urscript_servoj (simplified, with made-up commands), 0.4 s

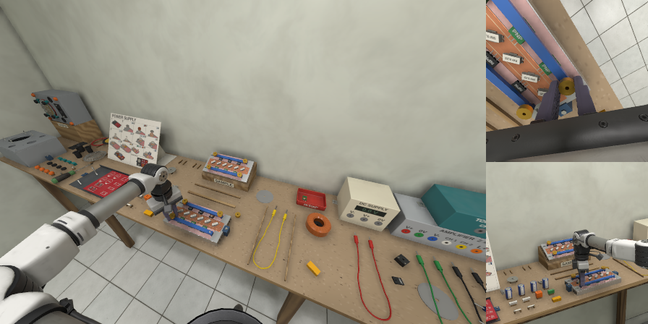R joints -68 94 96 101 88 83 116, 727 157 55, 0 0 -100, -52 85 0, 22. Torso joints 601. Base. Camera 254 -22 628, 78 -21 -59, -25 -97 0
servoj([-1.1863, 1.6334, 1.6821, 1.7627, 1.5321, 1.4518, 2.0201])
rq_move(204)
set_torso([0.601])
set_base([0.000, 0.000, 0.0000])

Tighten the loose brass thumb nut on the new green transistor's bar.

servoj([-1.1857, 1.6297, 1.6797, 1.7572, 1.5342, 1.4538, 2.5340])
rq_move(255)
